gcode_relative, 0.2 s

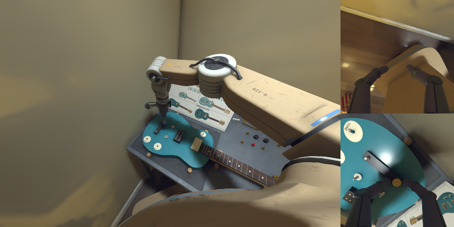R 486 -131 831, 1 0 -100, 98 -19 1, 29, tips 0 -24 146, 0 22 146. L 50 331 430, 0 0 -100, 84 -54 0, 40, tips 0 28 146, 0 -28 147. Base. Head -20 49. Camera 96 -25 1343, 62 -23 -75, -34 -94 0

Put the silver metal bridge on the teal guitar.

T1 G91 G1 X-0.7 Y0.1 Z1.7 A0.0 B0.0 C0.0 S29.5
T2 G91 G1 X0.0 Y0.0 Z0.0 A0.0 B0.0 C0.0 S40.0
